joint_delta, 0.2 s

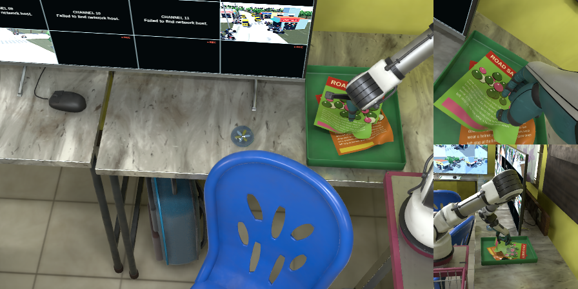R joints -65 -54 -109 146 69 -74 -43, 434 -464 68, -1 6 -100, -20 -98 -5, 27, tips 16 34 124, 21 76 126, 4 77 126, -9 33 67. Camera 727 697 1490, 4 -59 -81, -100 -6 0

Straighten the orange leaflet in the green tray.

R470479471501479468561501t500499501i500500500m500500500
